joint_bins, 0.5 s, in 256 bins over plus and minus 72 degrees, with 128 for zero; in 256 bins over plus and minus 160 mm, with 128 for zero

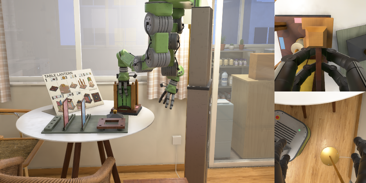R joints 89 -55 59 82 158 118 110, 158 -364 767, 30 18 -94, 52 -86 0, 126, tips 18 -74 147, 18 74 147, -18 74 147, -18 -74 147. L joints -48 1 60 39 44 -123 7, 398 -161 873, -1 -2 -100, -10 100 -2, 0, tips 19 6 146, 18 -8 146, -18 -7 146, -18 7 146. Torso joints 738. Base. Camera -265 1619 1295, 30 -93 -21, -95 -30 0

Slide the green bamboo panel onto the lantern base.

128 128 128 128 128 128 128 255 128 128 128 128 128 128 128 128 128 128 128 128 128 128 128 128 128 128 128 51 128 165 143 128 87 152 128 86 152 128 169 151 128 128 128 128
